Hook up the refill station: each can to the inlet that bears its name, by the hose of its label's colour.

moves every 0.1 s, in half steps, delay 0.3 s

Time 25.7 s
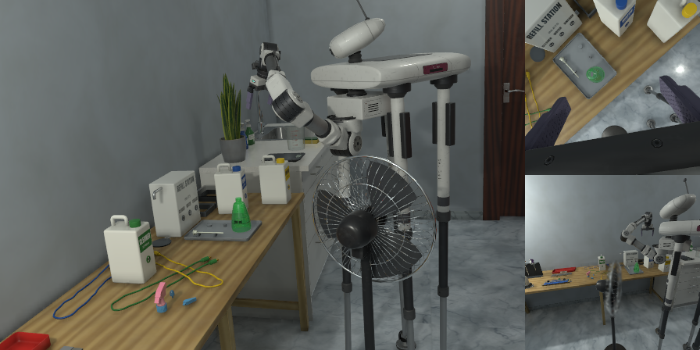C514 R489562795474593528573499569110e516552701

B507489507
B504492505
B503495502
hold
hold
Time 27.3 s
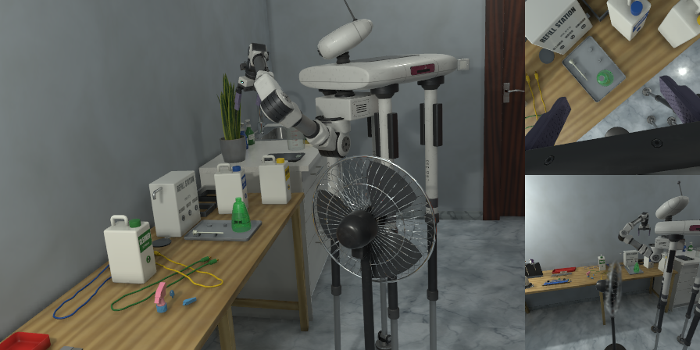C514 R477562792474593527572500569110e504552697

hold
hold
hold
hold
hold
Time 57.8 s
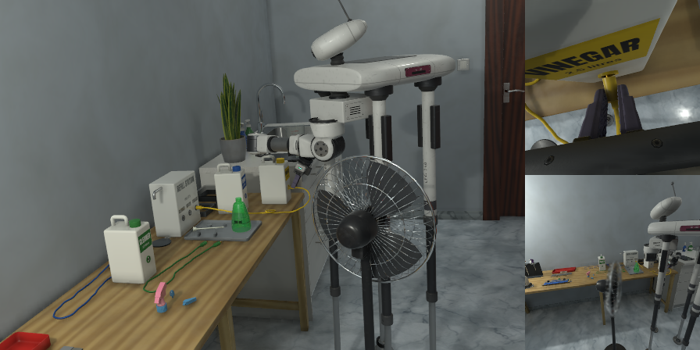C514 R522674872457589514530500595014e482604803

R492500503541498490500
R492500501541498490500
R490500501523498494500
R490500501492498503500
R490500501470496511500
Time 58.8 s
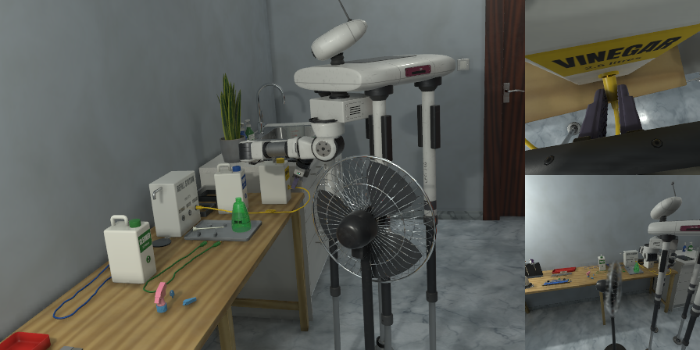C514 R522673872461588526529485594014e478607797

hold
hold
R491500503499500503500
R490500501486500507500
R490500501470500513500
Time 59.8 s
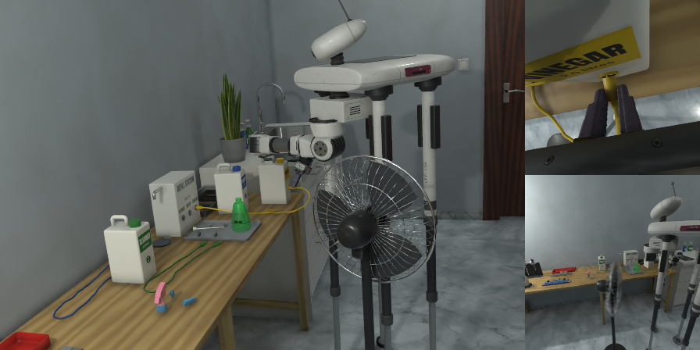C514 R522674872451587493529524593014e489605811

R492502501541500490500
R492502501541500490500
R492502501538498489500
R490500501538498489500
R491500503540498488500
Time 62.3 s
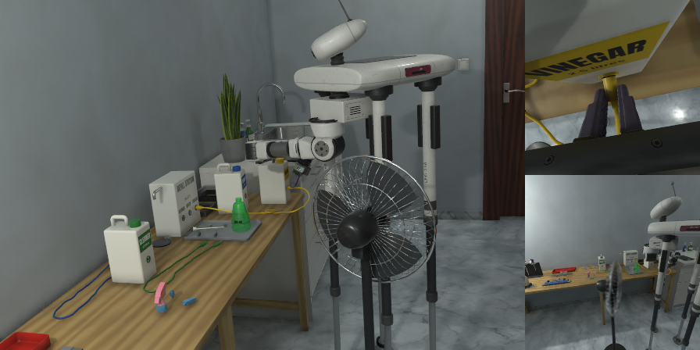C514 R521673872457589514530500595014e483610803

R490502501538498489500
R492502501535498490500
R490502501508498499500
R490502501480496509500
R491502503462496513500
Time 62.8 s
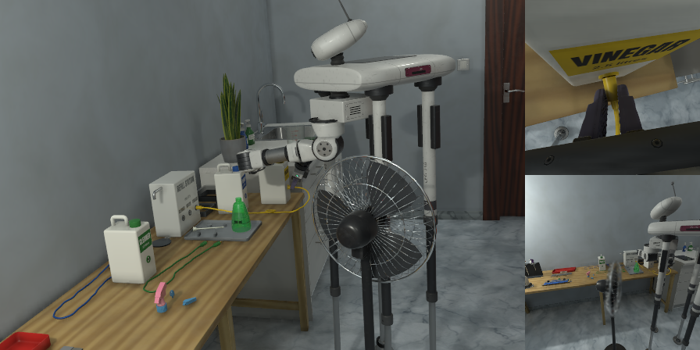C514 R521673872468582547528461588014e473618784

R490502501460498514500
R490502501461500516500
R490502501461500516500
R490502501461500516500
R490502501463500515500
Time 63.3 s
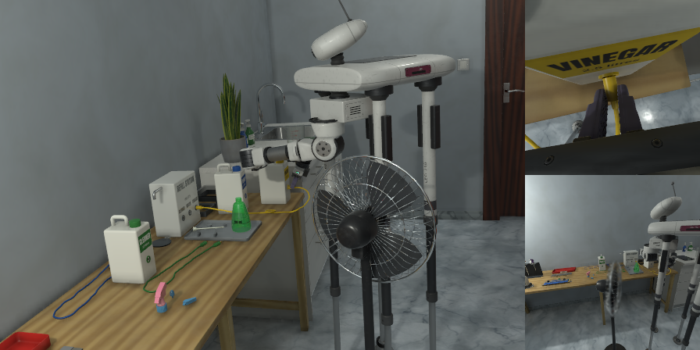C514 R521673872462589526529485594014e477615794

R490502501461500516500
R490502501467500514500
R492502501491500505500
R492502501520502497500
R491502503537502491500
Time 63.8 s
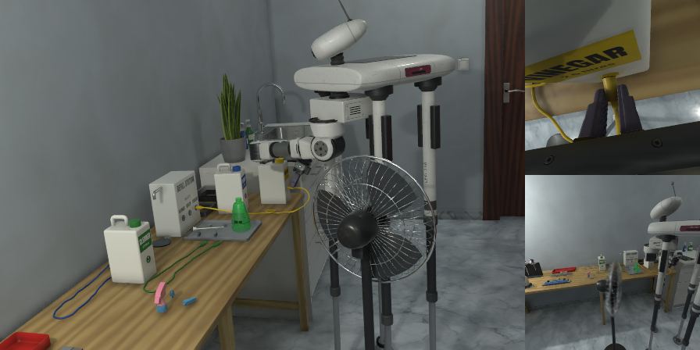C514 R521673872451587493529524593014e489611810

R491502503538500489500
R492502503525498493500
hold
hold
R492502501503500501500
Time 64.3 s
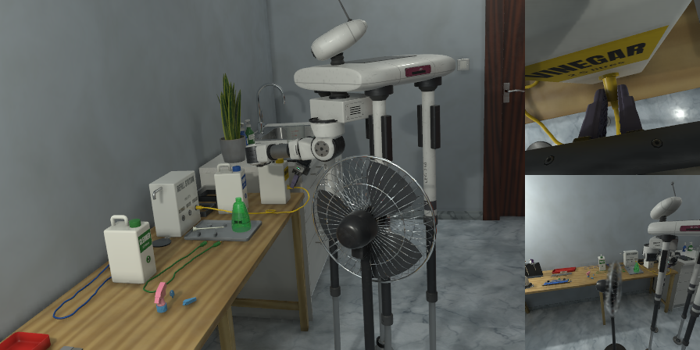C514 R521673873457589512530501595014e483613803

R492502501516500497500
R492502501531498491500
R492502501538498489500
R492502501540498488500
R492502501538498489500
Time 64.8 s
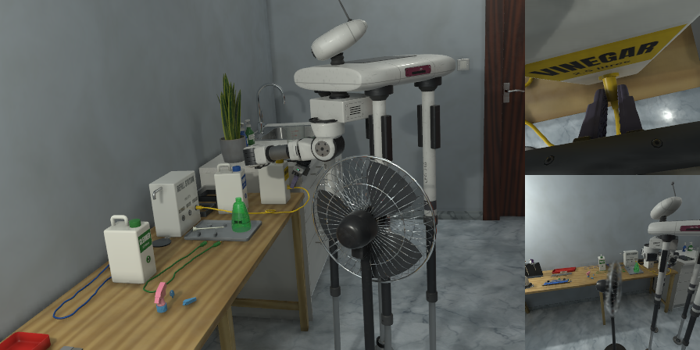C514 R521673873460589523530489595014e479616796

R492502501533498491500
R492502503508498499500
R492502501480498509500
R490502501464498513500
R490502501460498514500
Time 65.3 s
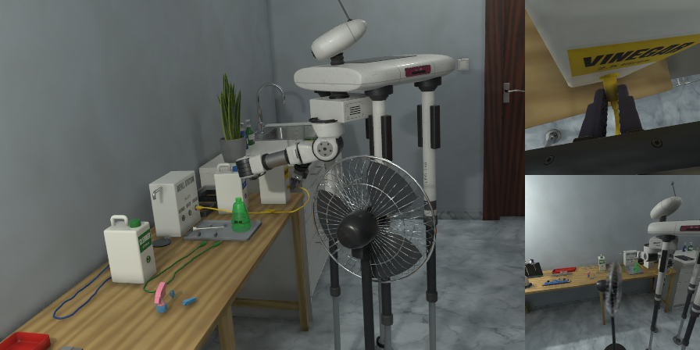C514 R521673873468582548528460587014e474622783

R492502501460498514500
R492502501461498516500
R492502501461500516500
R492500501461500516500
R492500501460500514500
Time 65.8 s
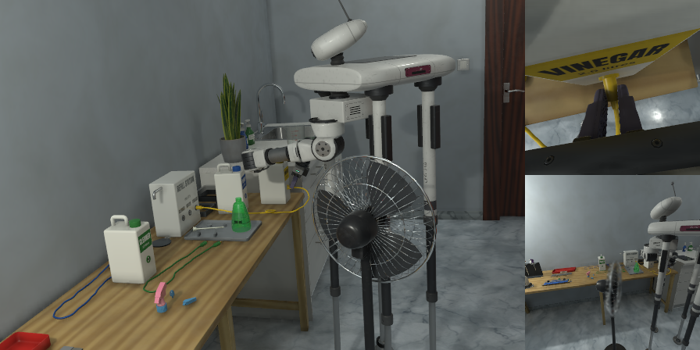C514 R520673873458589517530496595014e481617799

R492500501466500512500
R492502501493500505500
R492502501520500497500
R492502501537500491500
R492502501539500490500
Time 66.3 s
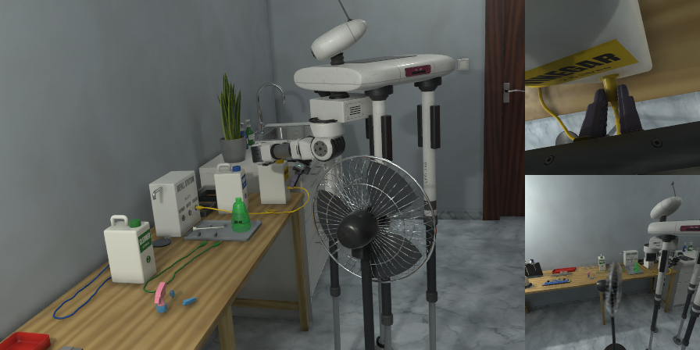C514 R520673873451587493529524593014e489614809

R492502503539500490500
R494502502540498488500
R492502503540498488500
R492502503540500488500
R492502503538500489500
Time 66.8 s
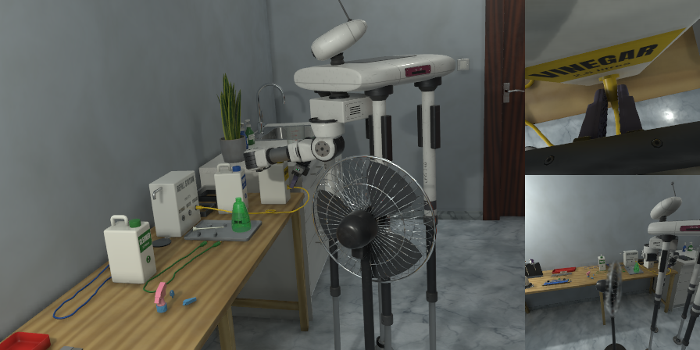C514 R520673873460589523530489595014e479619796

R494502502535498490500
R492502503508498499500
R492502503479498507500
R492502503464498513500
R492502503462498513500
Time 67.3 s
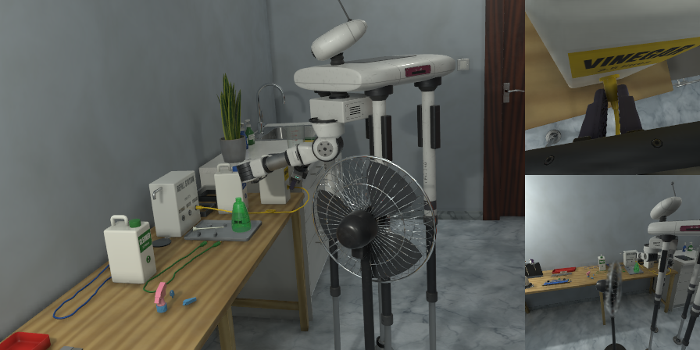C514 R520673873468582548528460587014e474626783

R492502501462500513500
R492502501460500514500
R492502501461500516500
R492502501461500516500
R492502501460500514500
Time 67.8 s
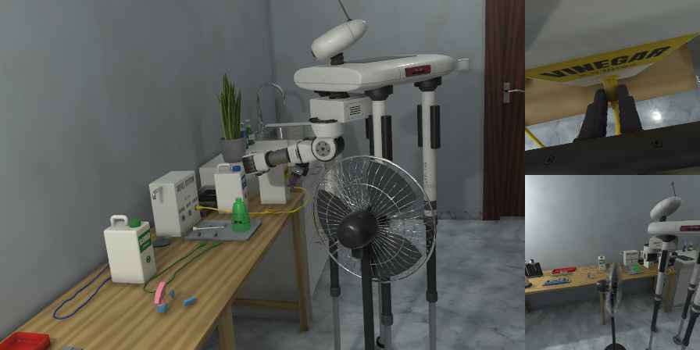C514 R520673873460589520530492595014e479621795

R492502501464500513500
R492502501491500505500
R492502501522500496500
R492502501537502491500
R492502501539500490500
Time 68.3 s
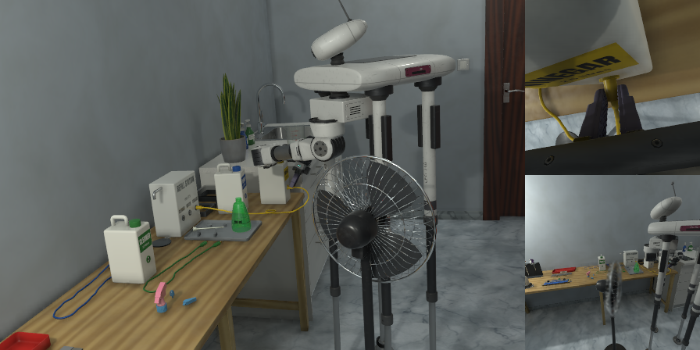C514 R520673873450586491528525592014e489617809

R492502501538498489500
R492502501540498488500
R494502502540498488500
R492502503541498490500
R492502503539498490500
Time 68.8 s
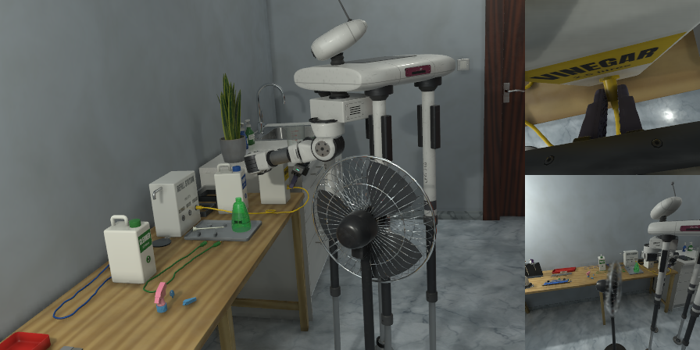C514 R520673873459589520530493595014e482621798

R492502503535498490500
R492502503508498497500
R492502501479498507500
R490502501464498513500
R492502501460500514500
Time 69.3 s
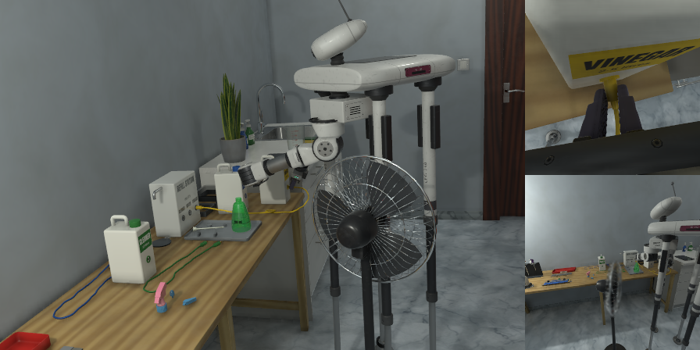C514 R520673873467582546527461588014e475630782

R492502501460500514500
R492502501463500515500
R492502501476500511500
hold
hold
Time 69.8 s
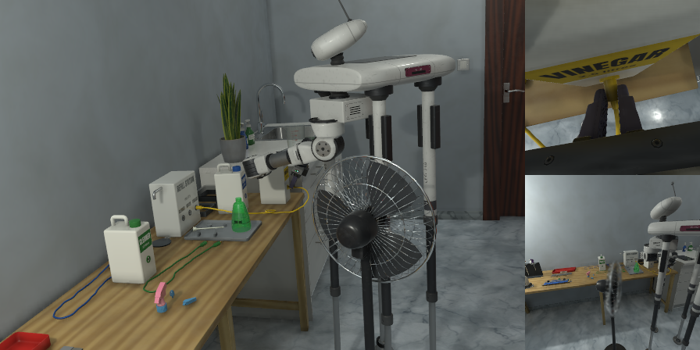C514 R520673873459589517530495595014e482624797

R496502499e499486504
R501502497e498478507
hold
hold
hold
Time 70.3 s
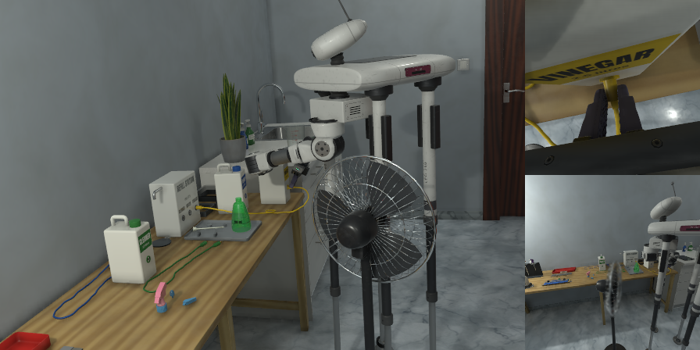C514 R520673873457589514530499595014e482621799

R501502497500500500522
hold
hold
hold
hold
hold
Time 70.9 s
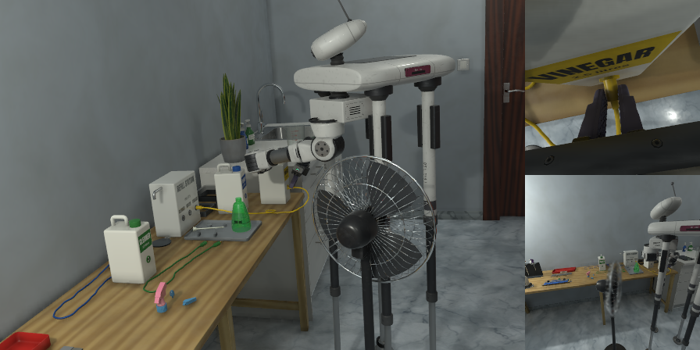C514 R520673873457589514530499595030e482620799

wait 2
R504490499e499486504
R507478495500500500497e498472507
R506466481e491444503
R499460462e479426488
R484464438500500500495e466414465
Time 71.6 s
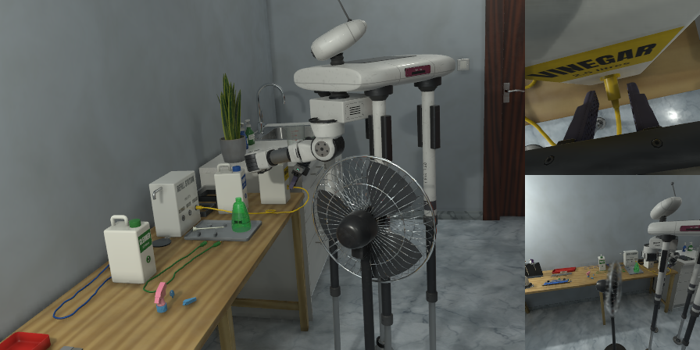C514 R521672872457589514530499595036e482618800

R471474417500498500492e457418443
R454484406497496499500
R441492406497494497500e453476404
R426494418497490492500e454488389
R415498426497486491500e461490382
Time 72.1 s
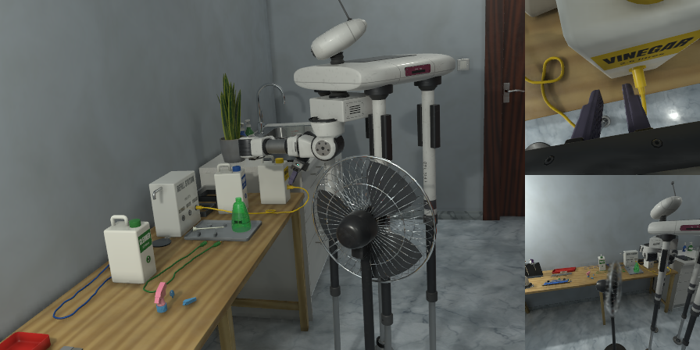C514 R517664858456589514529499596025e473600789

R406500433496484489500e467494378
R402502439496482489500e478498383
R400504440496482489500e485502386
R400502440498482488500
R401500442498482488500e499500396
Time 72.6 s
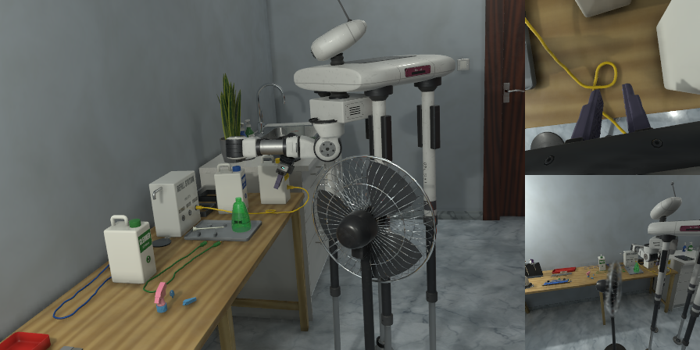C514 R497663838462592508519500598025e464597759

R403504441498482488500e505504405
R399500442500482487500e510500414
R399500442500482487500e512502421
R401500442499484490500e513502434
R402502444499486492500e512504445
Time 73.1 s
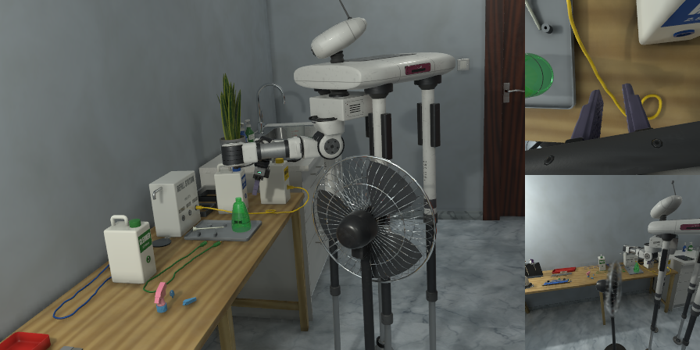C514 R471664823472596501503500600025e465598733

R400502444500490494500e513502453
R398502445501494496500e511502460
R398500445499494498500e511500471
R401502448499494498500e507504478
R411510453499496498500e505508485
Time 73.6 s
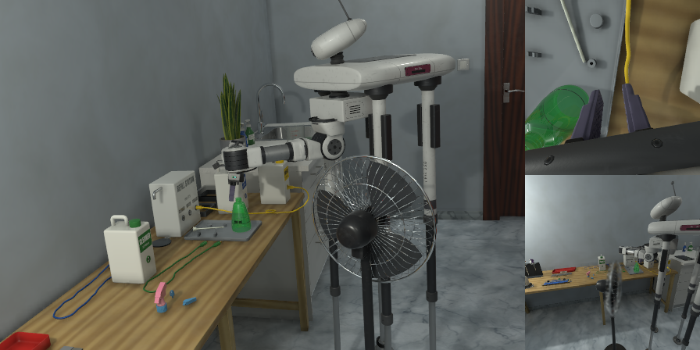C514 R445664808480598498491500600025e468599719

R427522462501498497500e502510493
R451536475
R471542485500498500500
R490538495
R497528499
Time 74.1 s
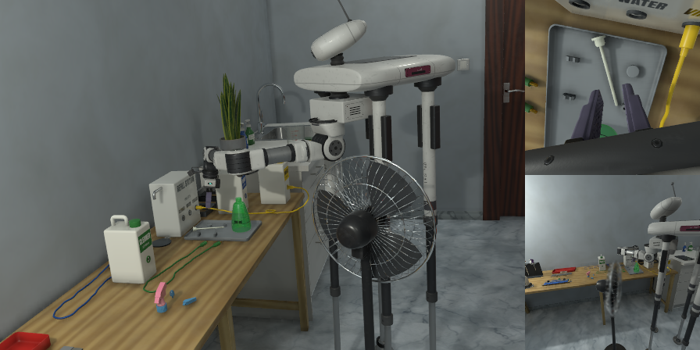C514 R422667796483599498488500599025e469602715

R500514500
hold
hold
hold
R500510500
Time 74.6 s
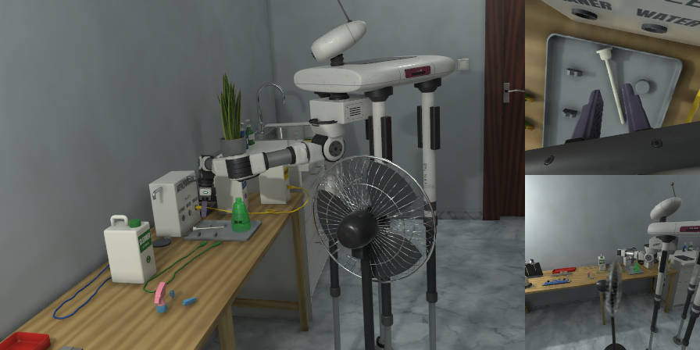C514 R420674795483598497487500599025e469605716

R500524500
R497544499
R497554497e501524504
R497556499e502524506
R500548500e500518506
R500536500e501518504
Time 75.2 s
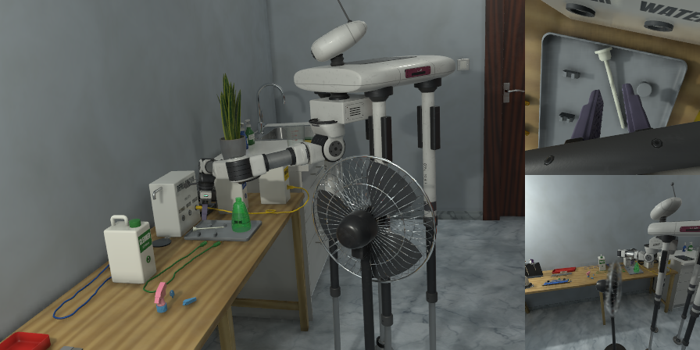C514 R420681795483598497487500599025e470609716

R499522498
hold
hold
hold
R500500500500500500497
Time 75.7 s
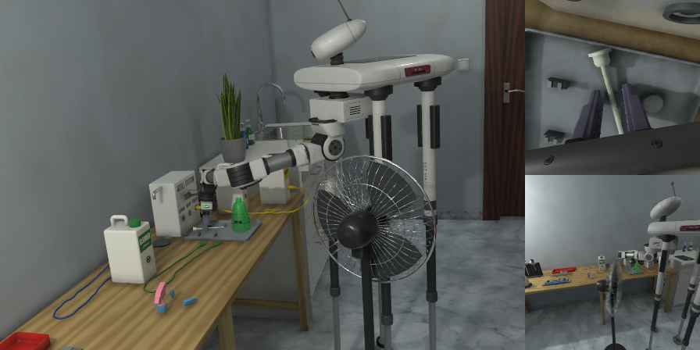C514 R419690794483598497487500599025e470613717

R500500500500500500496
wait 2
R500500500500500500497
hold
R500500500500500500497
hold
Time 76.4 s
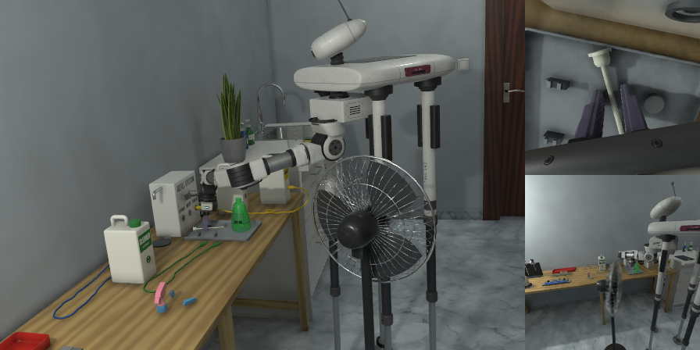C514 R419690794483598497487500599018e470613717

R500500500500500500497
hold
R500500500500500500497
hold
R500500500500500500497
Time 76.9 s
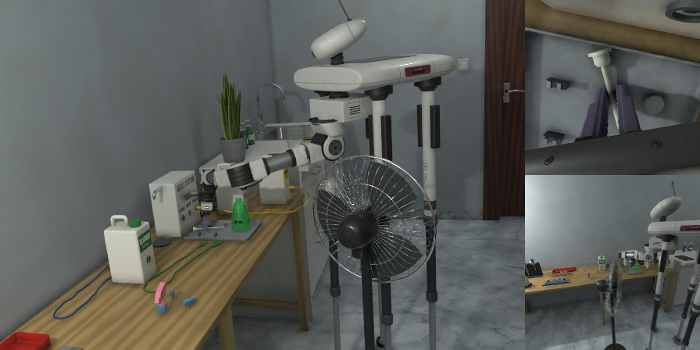C514 R419690794483598497487500599012e470613717

hold
hold
hold
hold
R500500500500500500508
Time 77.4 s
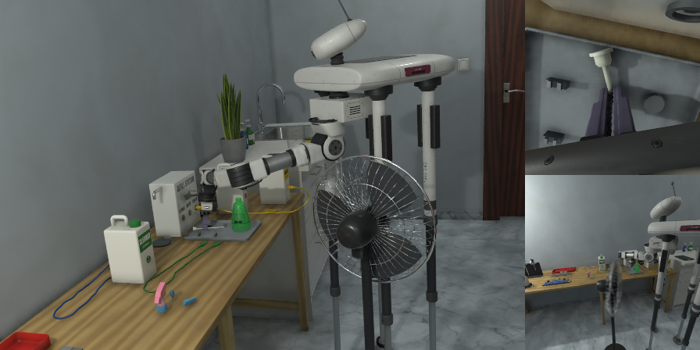C514 R419690794483598497487500599005e470613717

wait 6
R501490502
R502480499
R504470492502506499500
R504468482501512497500
R505474466501524496500
R503486454499532492500e516486460
R502498446499538492500e520488455
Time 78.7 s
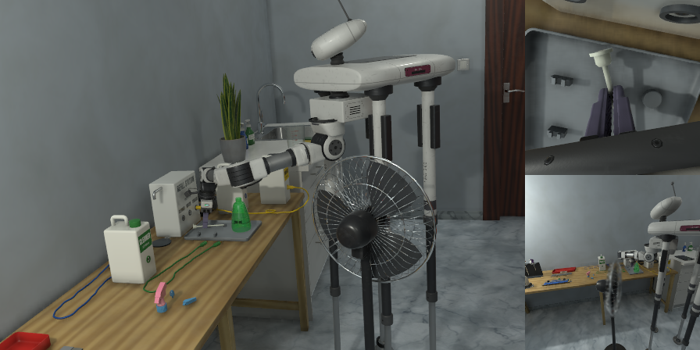C514 R420686794483599499490500599005e471611714

R502502446499538492500
R503508454499532492500
R500510464498526494500
R501514478499516496500
R500514489
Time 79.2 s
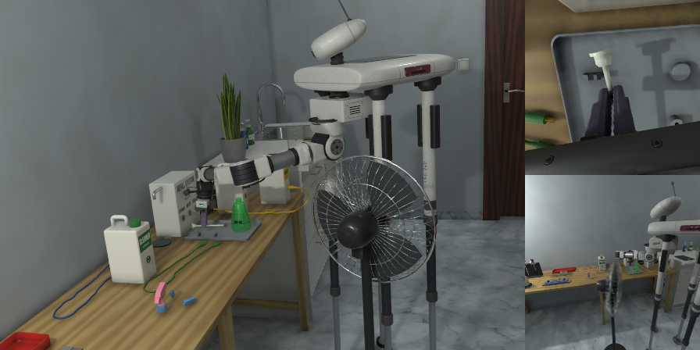C514 R421683781489599502519500598005e475609704

hold
hold
hold
R500508500500502500490
R500516500500504500500
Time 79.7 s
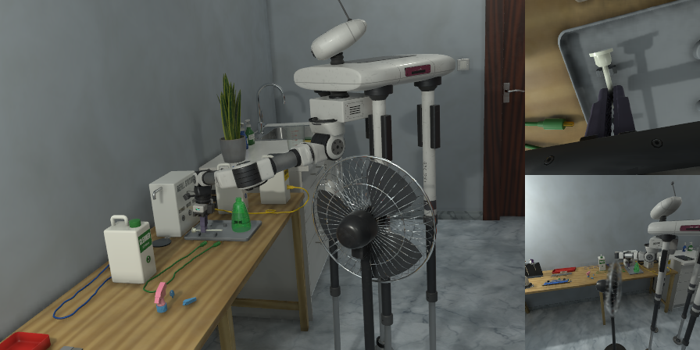C514 R421686777492600503528500596005e476610703

R500516500
R500510500
R500506500
R500506500500500500520
R500506500499500498500
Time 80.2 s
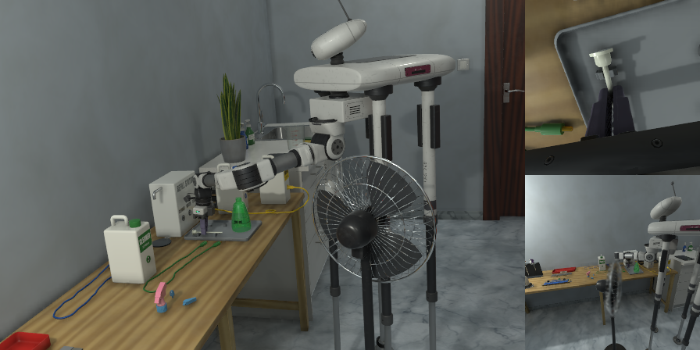C514 R421688777491600503530500595004e476612703

hold
hold
hold
hold
hold
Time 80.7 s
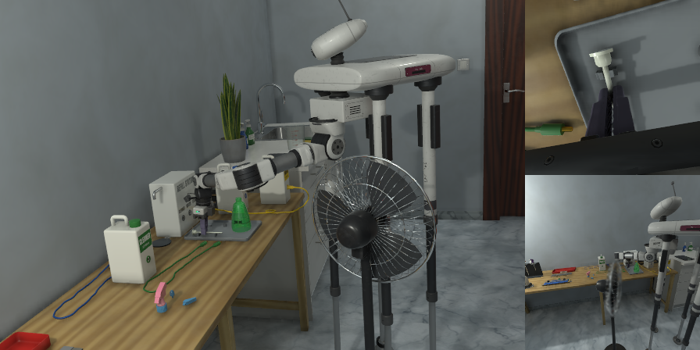C514 R421689777491600503530500595018e476612703

hold
hold
R504490499
R508478497e503482490
R510466492501506502500e507476483
R509464488501512504505e511476477
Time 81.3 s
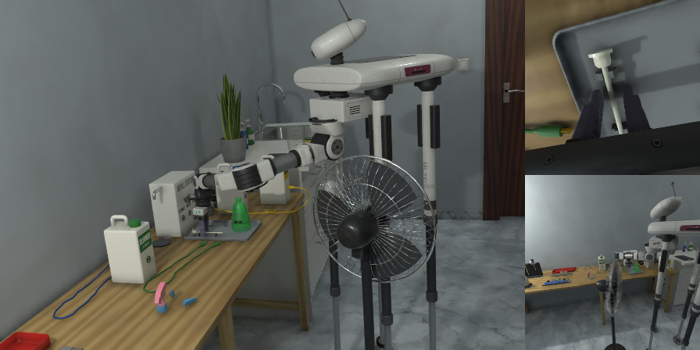C514 R421689777492600503530500595024e476612703

R505470483501522504500
R499480479502530506509
R496488478505534507500
R494492477505536507500
R494496477506538506500
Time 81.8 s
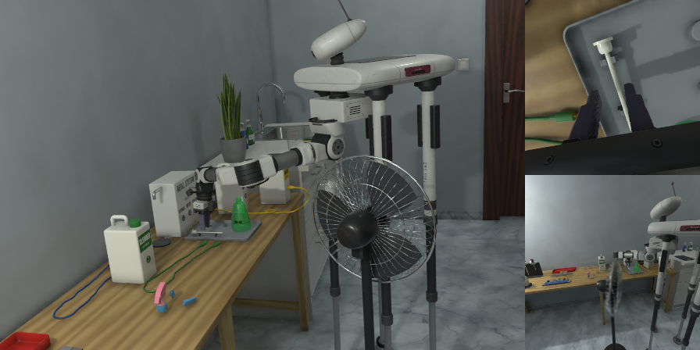C514 R423681774489599505544500590033e479607697

R494496477506540506503e524502470
R494496477507538508500e524498470
R494496477507538508500
R494496477506538506500
R492494477508538504500
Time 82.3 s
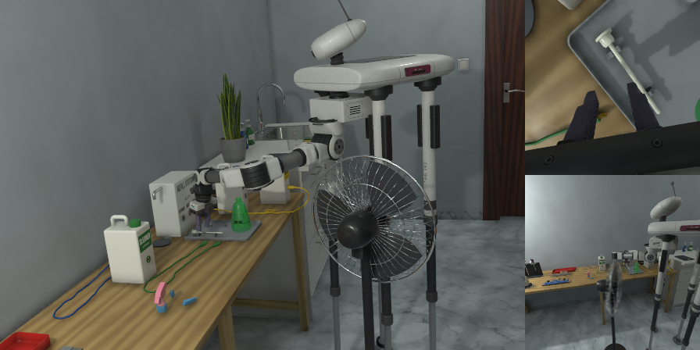C514 R421679768486598515571500571036e485607689

R495496479508538504500
R495496479508540506500
R496494478510540505500
R496494478510538503500e513508489
R496496478509538501500
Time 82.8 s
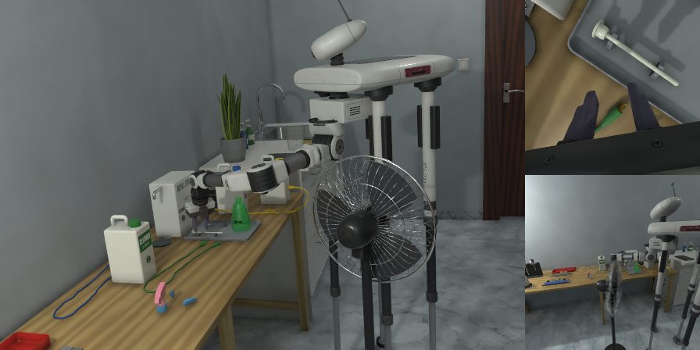C514 R420678763487596525589500546036e490610685

R496494478509538501500
R498496477509538501500
R498494477509540501500
R498494477510540499500
R498492477510538499500
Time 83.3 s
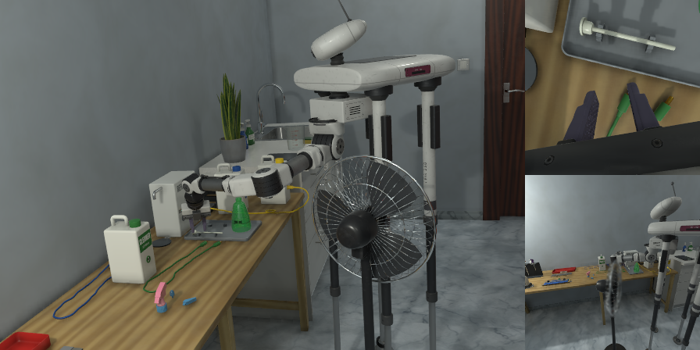C514 R419677756497593537600500509036e494614682

R498492477510538499500
R498490477510538499500e486500514
R499494479509538497500e483498517
R499496479508536497500e483502519
R502506489506528498500e483508519
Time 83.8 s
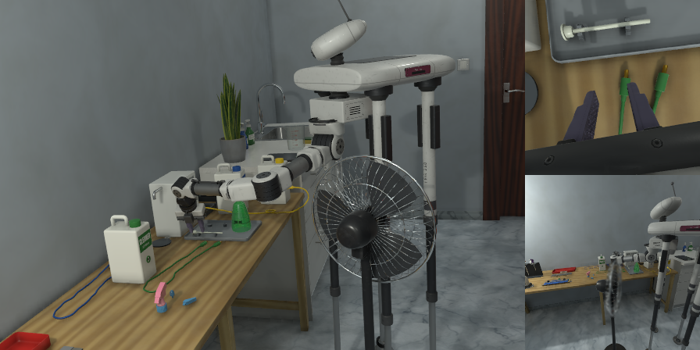C514 R418675750512589544597500475036e492617684

R504516494504520499500e489504512
R506520500501512497500e494506508
R503518501
R501510502
hold
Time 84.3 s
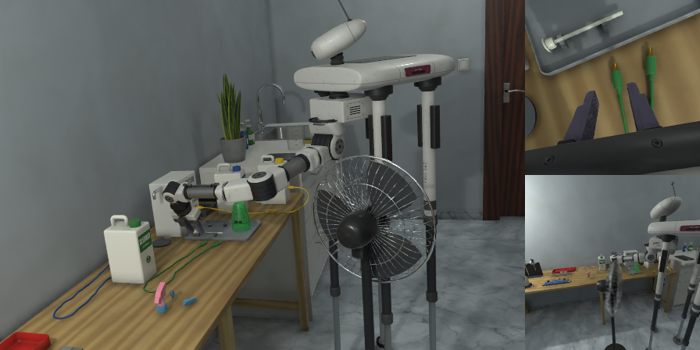C514 R419677747523587544588500453036e489618688

hold
R500500500
hold
R502500495 B500499499
R507500485500498500500 B501497496
R512500474 B502496493
R518500466500496500500 B504494490
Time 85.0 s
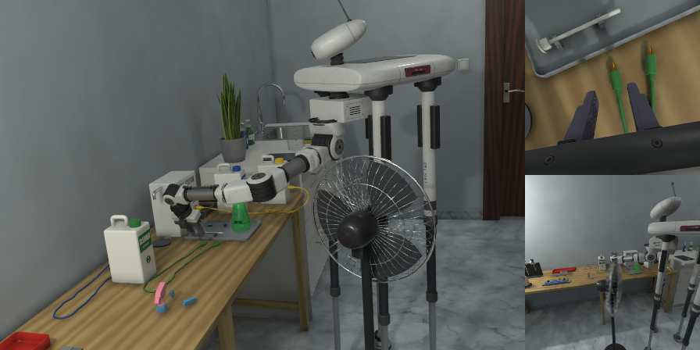C514 R419678748524587544588499453036e489619688

R523500458500494500500 B505492487
R527500450500494500500e540498463 B506490484
R529502445500494500500e544500461 B506489482
R534500439500492500500e550498457 B506488480
R537500432502490499500e556500455 B507487479
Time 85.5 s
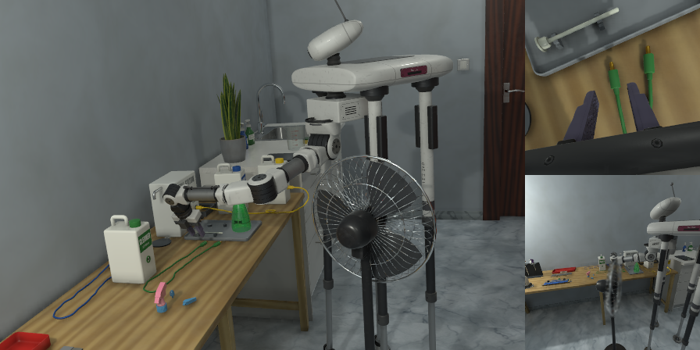C514 R419678747523587544589500453036e489620687

R540500428500492500500e557502457 B508486477
R541502424500492500500e561498455 B508486477
R541502424499490498500 B508486476
R541498424499490498500 B508486476
R542498426500492500500 B508485476
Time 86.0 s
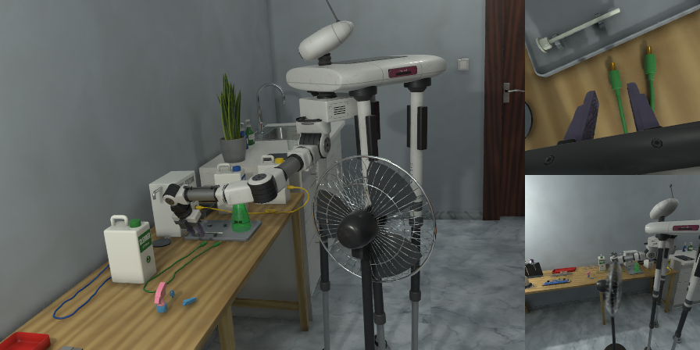C514 R419678748523587544588500453036e489620688

R540500428500492500500e562500465 B507486477
R537500432500492500500e558492467 B507487478
R534500435500492500500 B507488479
R532500440500492500500 B506488481
R526500448500494500500 B506490484
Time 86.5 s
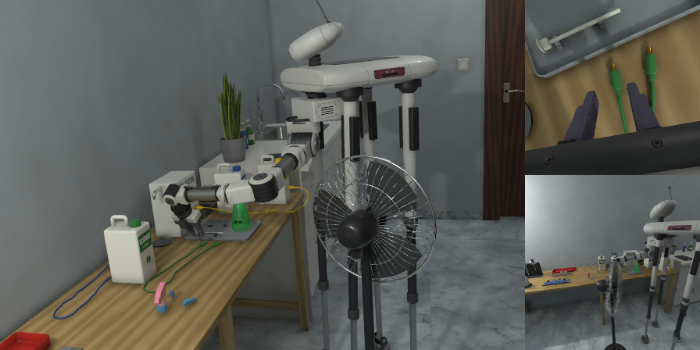C514 R419678748523587544588500453036e490619692

R523500458499494498500 B505492486
R519500464 B504493489
R514500474502498499500e522496490 B503495492
R509498484500498500500e514494493 B502497495
R506500492e507494495
